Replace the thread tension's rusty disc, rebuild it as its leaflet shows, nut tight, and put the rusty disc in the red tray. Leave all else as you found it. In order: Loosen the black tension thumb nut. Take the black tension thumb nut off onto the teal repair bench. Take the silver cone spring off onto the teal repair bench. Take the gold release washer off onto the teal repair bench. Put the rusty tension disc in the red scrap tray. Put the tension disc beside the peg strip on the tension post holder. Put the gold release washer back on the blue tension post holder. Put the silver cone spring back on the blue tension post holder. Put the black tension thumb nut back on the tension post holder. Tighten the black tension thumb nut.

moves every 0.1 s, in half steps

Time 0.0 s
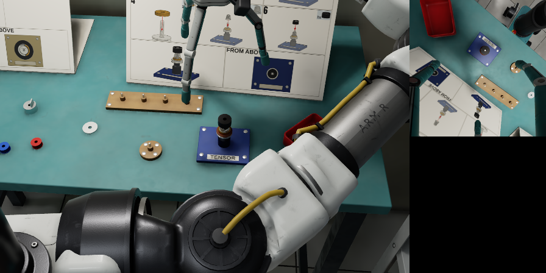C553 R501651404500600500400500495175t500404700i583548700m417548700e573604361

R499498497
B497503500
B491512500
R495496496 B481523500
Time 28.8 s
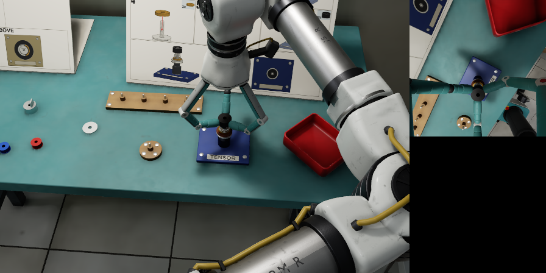C553 R507675385500600500498500400019t500485666i514509667m486508667e551615309

R498494499500354500500
R498496499500354500500
R498496499500352500500
R498494499500352500500e501498498
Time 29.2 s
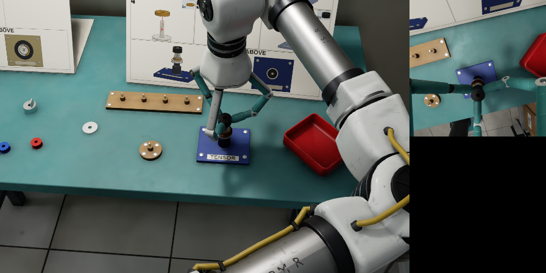C553 R507675385500600500573500431019t500485666i514509667m486508667e551616309

R498494499500352500500t500508496i490492494m512495493
R498494499500352500500
R498496499500352500500
R498494499500352500500
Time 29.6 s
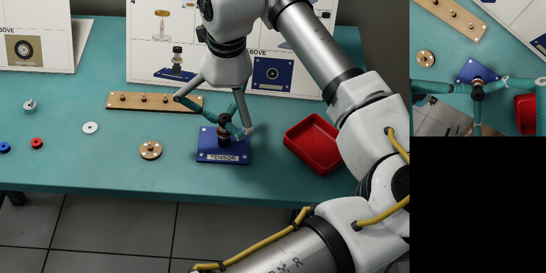C553 R507675385501600500600499508019t500484667i514508667m486508667e551616309

R498494499500354500500e501498498
R498494499500354500500
R496494498500354500500
R496494498498352499500
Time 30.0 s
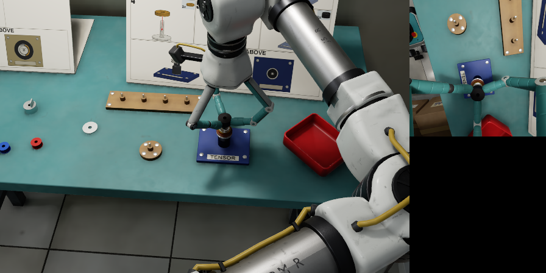C553 R507675385500600501561499579019t500484667i514508667m486508667e551616309

R496494498498352499500
R496494498498378499500t500504498i495496497m506498497
Rt500499500i499500500m500499500
R496496498500494500500i501500500m499500500
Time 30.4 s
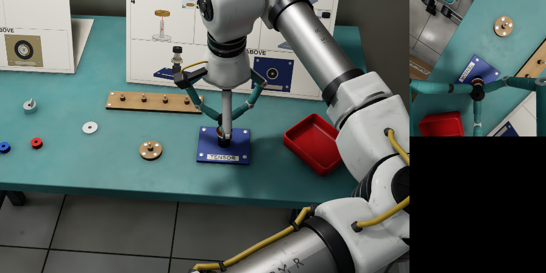C553 R507675385500600500494500600020t500483667i514508668m486508667e551616309

R496496498500562500500t500499500i501501500m499501500e501496498
R499496497500610500500t500499499i502501499m499501499
R499496497500636500500t500498499i502501499m498501499
R499496497500644500500t500497500i502501500m498501500
